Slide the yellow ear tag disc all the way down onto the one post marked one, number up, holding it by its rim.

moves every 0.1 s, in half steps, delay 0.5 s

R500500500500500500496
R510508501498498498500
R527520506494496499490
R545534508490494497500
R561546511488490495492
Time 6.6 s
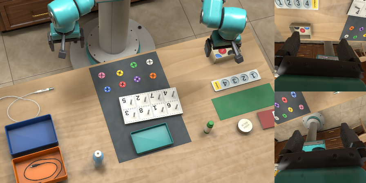C564 R460854466500600500402500482094 L601864471500600500401500483094

R571556512485488493500
R574560513481488494492
R574562513481490494500
R573566511483488491491
R571568510483488491500
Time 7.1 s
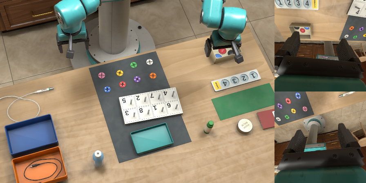C564 R469861467503600494403501477074 L601864471500600500401500483094

R567568510481488494492
R557562511483490493500
R545554508488492495500
R535544505490492495500
R533542505490492495497
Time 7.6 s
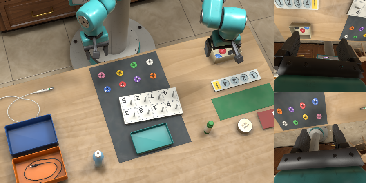C564 R490879470510597478406502466057 L601864471500600500401500483094

R526542504491494495500
R522544502491494495500
R522542502492494497500
R522542504492494497500
R518546502490494495500
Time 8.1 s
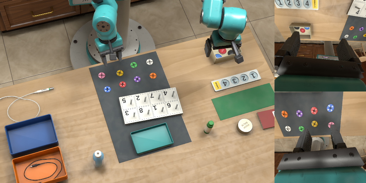C564 R502893473516593467409501459046 L601864471500600500401500483094

R514552501490494495500
R512550499491494495500
R506540497493494495500
R502526498496496496500
hold
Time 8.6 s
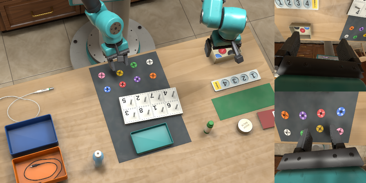C564 R509906474521590461411500454046 L601864471500600500401500483094

hold
hold
R500500500
R500508500500500500496
R504522496
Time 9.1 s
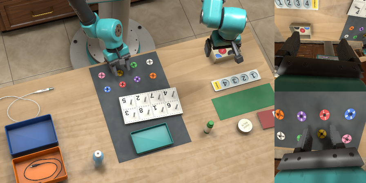C564 R510915474525587457413500450046 L601864471500600500401500483094

R503530494
R502524498
R500514502500500500496
R500508500
R500506500
hold
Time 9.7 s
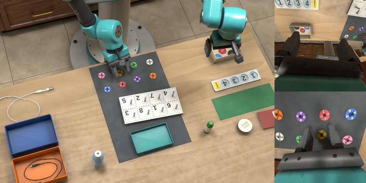C564 R511918473525587457413500450042 L601864471500600500401500483094

hold
R500500500500500500485
hold
hold
hold
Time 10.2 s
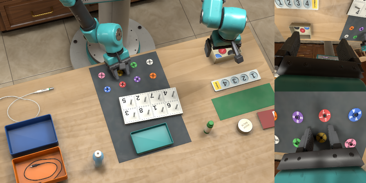C564 R511921473525587457413500450039 L601864471500600500401500483094

hold
R500500500500500500496
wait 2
R500484500
R502464498
R508442495
R513430489
R524426476
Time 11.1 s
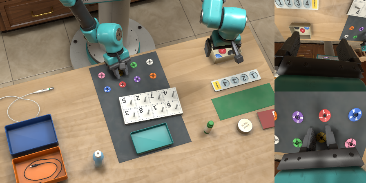C564 R511921473525587457413500450027 L601864471500600500401500483094

R539430460
R551444447
R559460440
R564474436
R568484432
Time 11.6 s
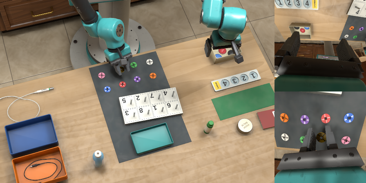C564 R513907471525587457413500450027 L601864471500600500401500483094

R568494432
R568500430
R568504430
R568510432
R561518438
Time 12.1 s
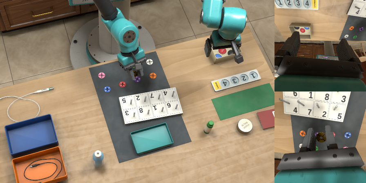C564 R528895455526587457414501449027 L601864471500600500401500483094

R549524447
R531526463
R516526480
R505520491
R502514496
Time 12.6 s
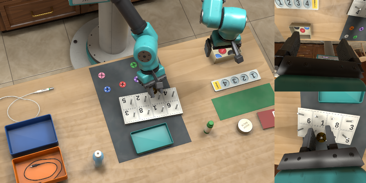C564 R547896437526587457414501449027 L601864471500600500401500483094

hold
hold
hold
R502510498
R504520496
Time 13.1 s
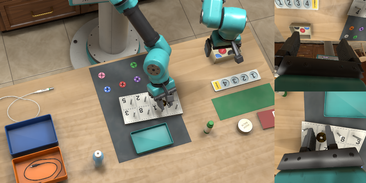C564 R553902430525587457414500450027 L601864471500600500401500483094

R504520496
R502512498
R500510500
R500512500
R500518500
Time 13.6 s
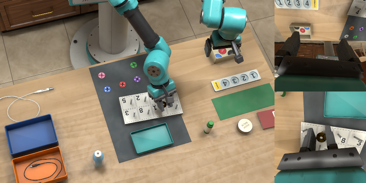C564 R553904429525587457413500450027 L601864471500600500401500483094

R500526500
R500532500
R500534500
R500532500
R500522500
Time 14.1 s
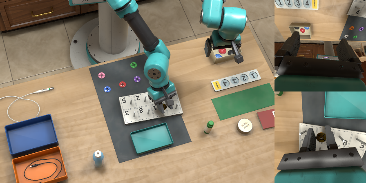C564 R554908429525587457413500450027 L601864471500600500401500483094

R500512500
R500506500
R500504500
hold
hold
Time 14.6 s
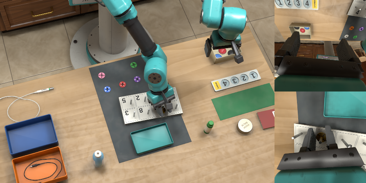C564 R554916429525587457413500450027 L601864471500600500401500483094

R500498500500500500513
R500494500
R500478500
R500458500
R500426500
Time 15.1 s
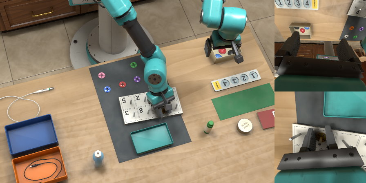C564 R554917429525587457413500450027 L601864471500600500401500483094

R500406500
R500410502
R500428500
R500462500
R500488500
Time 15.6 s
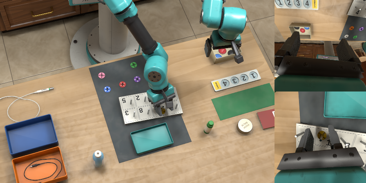C564 R554907429525587457413500450040 L601864471500600500401500483094

hold
hold
hold
hold
hold
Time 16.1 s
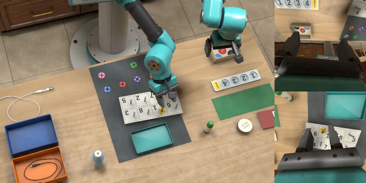C564 R554892429525587457413500450040 L601864471500600500401500483094

hold
hold
hold
hold
hold
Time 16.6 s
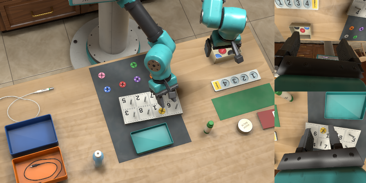C564 R554892429525587457413500450040 L601864471500600500401500483094

hold
hold
hold
hold
hold
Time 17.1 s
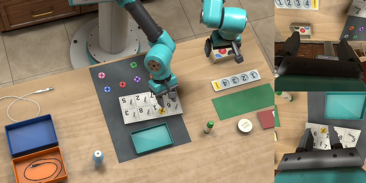C564 R554892429525587457413500450040 L601864471500600500401500483094

done
